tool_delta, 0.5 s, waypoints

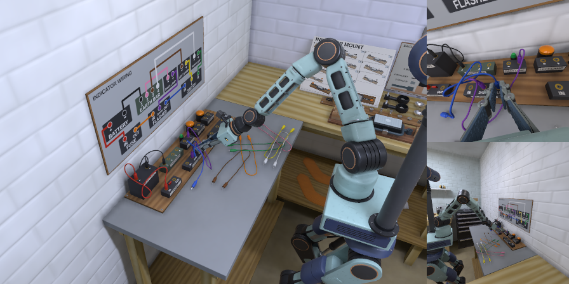R -51 948 1127, -75 65 15, 20 1 98, 11. Base. Camera 1009, 0 63 77, 100 0 0

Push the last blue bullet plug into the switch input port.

R500500497500500500515 B499500500
